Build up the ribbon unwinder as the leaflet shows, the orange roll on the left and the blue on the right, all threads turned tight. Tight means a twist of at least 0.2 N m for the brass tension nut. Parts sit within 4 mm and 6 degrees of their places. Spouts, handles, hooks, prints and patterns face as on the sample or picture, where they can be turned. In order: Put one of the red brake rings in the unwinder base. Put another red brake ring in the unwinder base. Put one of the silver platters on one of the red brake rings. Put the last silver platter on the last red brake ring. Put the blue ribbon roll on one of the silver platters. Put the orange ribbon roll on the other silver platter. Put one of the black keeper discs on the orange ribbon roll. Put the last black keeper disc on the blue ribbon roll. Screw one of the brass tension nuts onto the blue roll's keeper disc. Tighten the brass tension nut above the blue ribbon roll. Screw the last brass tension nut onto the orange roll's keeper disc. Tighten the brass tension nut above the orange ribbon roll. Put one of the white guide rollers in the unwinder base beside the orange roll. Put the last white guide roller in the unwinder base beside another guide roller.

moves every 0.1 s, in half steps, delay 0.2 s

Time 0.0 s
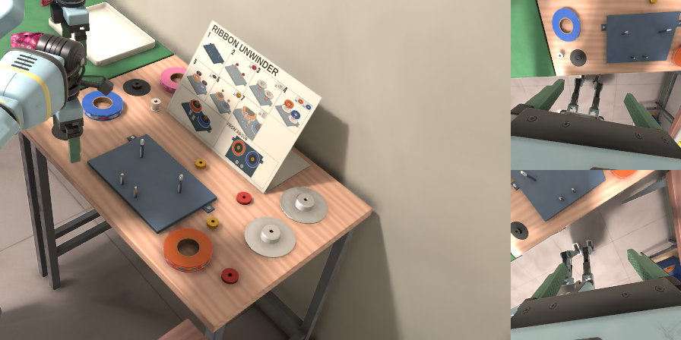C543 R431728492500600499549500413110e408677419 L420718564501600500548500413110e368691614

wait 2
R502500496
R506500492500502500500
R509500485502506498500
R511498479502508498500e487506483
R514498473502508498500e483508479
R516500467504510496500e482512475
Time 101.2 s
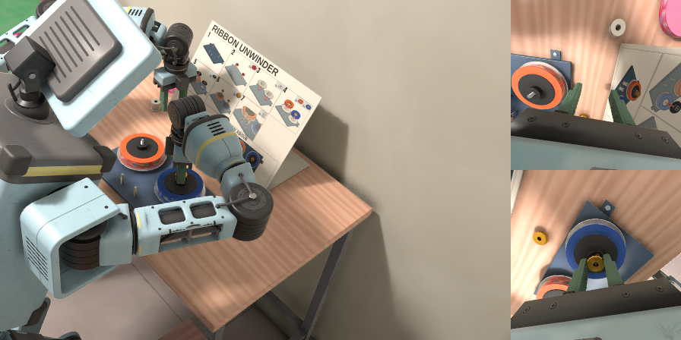C543 R492783531501600500507500400028e530737465 L480775595501600501577499564050e403722596

R498482498 L509506487500476500500
R504466498500500500540e502476496 L511506483500468500500
R523458489500500500540 L513506481500464500500
R547460477500500500540 L515508481500462500500
R570476466500498502539 L515508481500462500500e515492489
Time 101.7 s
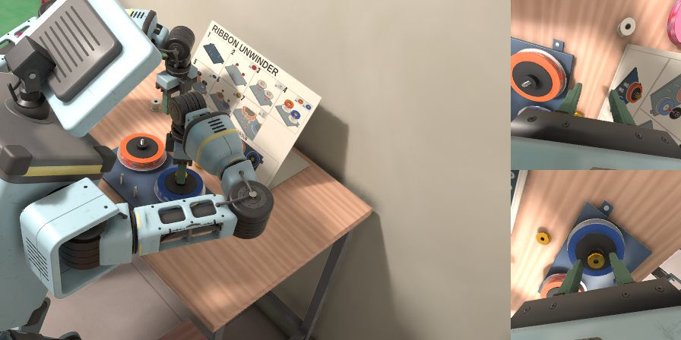C543 R493779531501600500505500400056e530734465 L482776592501600501565499576050e405722595

R586492459 L513508483500464500500e513496491
R591502454 L515506483500464500500e513496489
R589502454 L513510483500462500500e513502491
R588498459500498498500 L515502481502462498500
R580504459 L511510481500462500500
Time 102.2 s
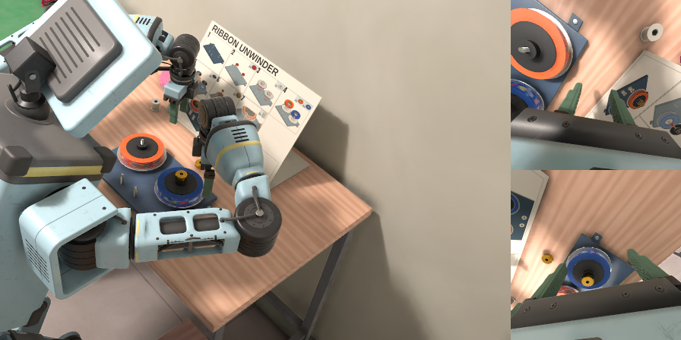C543 R511774522499600500506500400110e534733450 L485779588500600500535500594050e409722592

R560498470 L515504483500462500500
R541500479 L513508481500462500500
R519500491 L513510481500464500500
L513508483500464500500
L513508481500462500500
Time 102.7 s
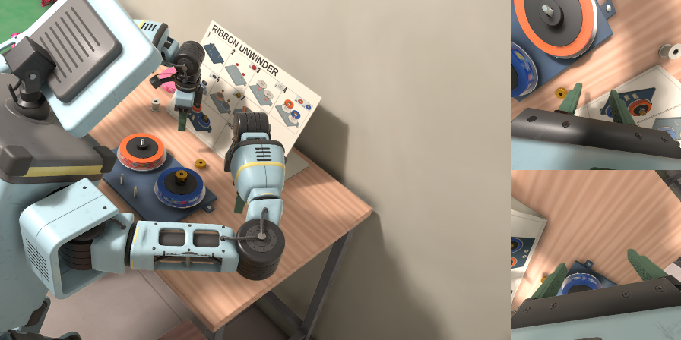C543 R529774513500600500507500400110e535734438 L489780583501600501500499600050e412722589

L513506481500462500500
L515508483500462500500
L515508483500464500500
L513508483500464500500
L513506481500462500500
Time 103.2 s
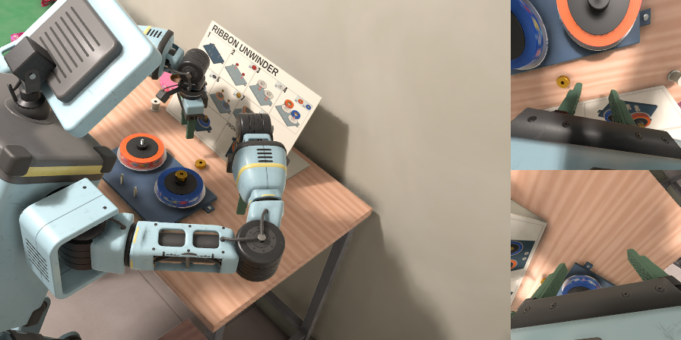C543 R530774513500600500507500400110e535734437 L493782578501600501465499594050e416722586

L513508481500462500500
L513508481500462500500
L513508483500462500500
L515508483500464500500
L515510481500464500500
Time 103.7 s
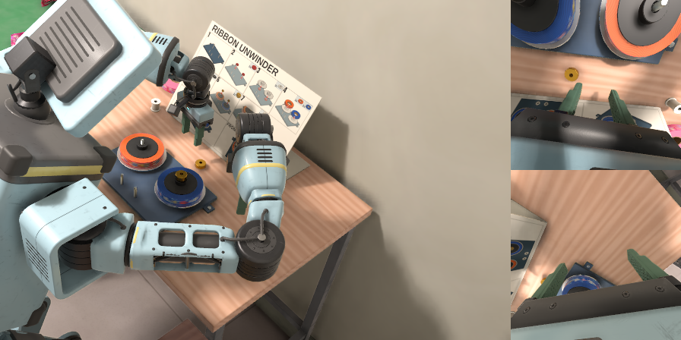C543 R530774513500600500507500400110e535734437 L496784573500600501435500576050e420723583

L513510481500462500500
L513510481500462500500
L513510481500462500500
L513512483500462500500
L513512483500464500500
